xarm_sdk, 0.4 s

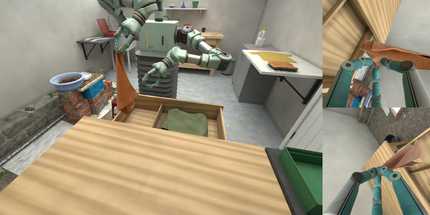R 577 -53 1190, 50 -50 -71, -8 79 -61, 0, tips 0 -4 148, 6 3 148, -8 9 147. L 505 48 996, 60 -60 -53, 68 3 73, 21, tips 0 19 145, 16 -9 144, -16 -9 144. Base. Camera 1236 319 1358, -80 -19 -57, -24 97 1
right.set_servo_cartesian([577.2, -52.7, 1190.3, -139.0, 20.8, -157.1])
right.set_gripper_position(0)
right.move_thumb(0.0, -4.0, 147.9)
right.move_index(6.3, 3.4, 148.5)
right.move_middle(-7.8, 8.8, 147.0)
left.set_servo_cartesian([504.9, 48.0, 996.3, 126.1, 25.1, 62.1])
left.set_gripper_position(127)
left.move_thumb(0.0, 19.5, 145.0)
left.move_index(15.7, -8.9, 144.4)
left.move_middle(-15.6, -9.3, 144.2)
base.move(0.0, 0.0, 0.0)

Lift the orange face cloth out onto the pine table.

right.set_servo_cartesian([577.2, -52.8, 1190.4, -139.0, 20.8, -157.1])
right.set_gripper_position(310)
right.move_thumb(0.0, 30.3, 120.8)
right.move_index(-32.5, -18.9, 106.6)
right.move_middle(29.2, -17.0, 109.4)
left.set_servo_cartesian([521.4, 38.8, 978.4, 126.4, 25.1, 61.2])
left.set_gripper_position(137)
left.move_thumb(0.0, 20.4, 147.1)
left.move_index(17.0, -9.5, 146.9)
left.move_middle(-17.1, -10.0, 146.7)
